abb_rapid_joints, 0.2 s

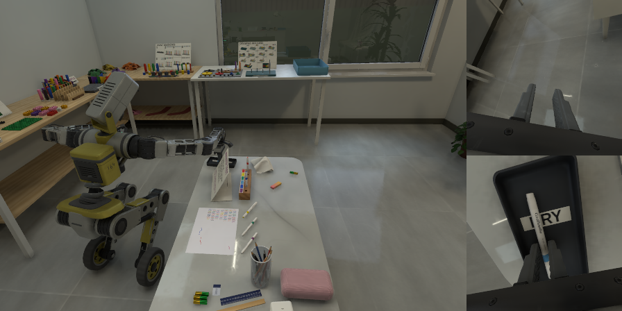R joints 70 44 -76 56 78 -83 96, 547 -383 18, 0 0 -100, -100 -9 0, 14. L joints 62 77 -74 126 62 -35 -29, 460 210 143, 62 -46 -63, -77 -22 -60, 28. Torso joints 39. Base. Camera -896 -984 919, 82 29 -49, 31 -95 -4
T_ROB_R: MoveAbsJ [70.0,44.4,-75.7,56.3,78.0,-82.6,96.0], vmax, fine, tool0;
T_ROB_R: g_MoveTo 13.9;
T_ROB_L: MoveAbsJ [61.6,77.2,-73.7,126.3,61.6,-35.5,-28.9], vmax, fine, tool0;
T_ROB_L: g_MoveTo 28.4;
Set_torso [38.6];
Set_base [0.0,0.0,0.0];

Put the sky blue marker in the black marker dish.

T_ROB_R: MoveAbsJ [69.9,44.4,-75.7,56.3,77.9,-82.5,96.0], vmax, fine, tool0;
T_ROB_R: g_MoveTo 24.7;
